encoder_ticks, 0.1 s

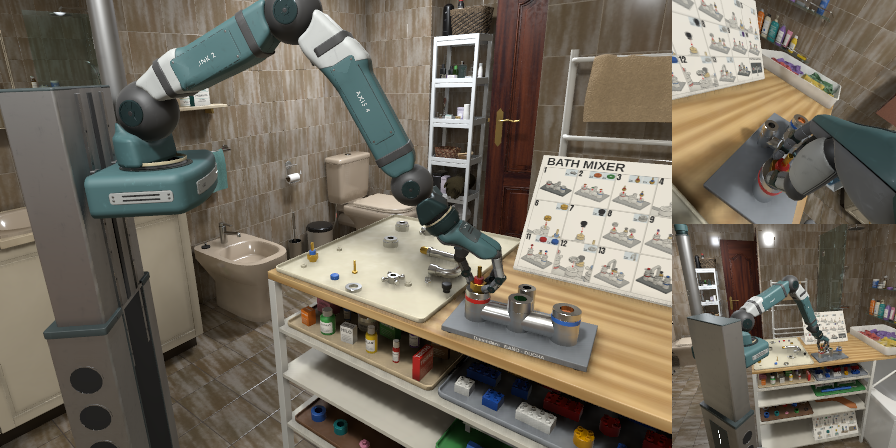R joints 16 57 95 -11 25, 681 -154 971, 16 22 -96, 80 -59 0, 16, tips 17 29 123, 23 60 124, 0 61 123. Torso joints 823. Base. Camera 357 -924 1359, 6 95 -31, 100 -8 -4
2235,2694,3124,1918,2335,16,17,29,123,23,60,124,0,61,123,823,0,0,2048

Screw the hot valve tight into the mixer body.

2238,2692,3128,1918,2342,2,26,67,104,21,43,117,5,45,116,823,0,0,2048
